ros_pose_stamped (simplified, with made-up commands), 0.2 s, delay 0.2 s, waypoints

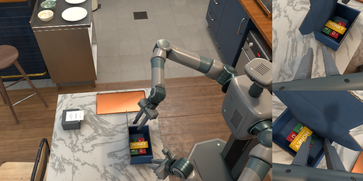R 679 -97 173, 48 9 -88, 34 -94 9, 34. L 668 171 203, 35 -54 -77, -83 -55 0, 24. Base. Camera 870 715 1439, -15 -64 -75, -97 23 -1
right_pose: {position: {x: 0.6793, y: -0.0966, z: 0.1730}, orientation: {x: -0.952, y: -0.178, z: -0.250, w: 0.001}}
right_gripper: {position: 0.0345}
left_pose: {position: {x: 0.6677, y: 0.1714, z: 0.2035}, orientation: {x: 0.828, y: -0.444, z: 0.301, w: 0.162}}
left_gripper: {position: 0.0244}
base: {forward: 0.0000, left: 0.0000, turn_left: 0.000}

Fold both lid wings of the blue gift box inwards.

right_pose: {position: {x: 0.6797, y: -0.1378, z: 0.2130}, orientation: {x: -0.917, y: -0.346, z: -0.196, w: 0.019}}
left_pose: {position: {x: 0.7094, y: 0.1306, z: 0.2135}, orientation: {x: 0.799, y: -0.530, z: 0.246, w: 0.141}}
left_gripper: {position: 0.0338}
base: {forward: 0.0002, left: 0.0004, turn_left: -0.001}
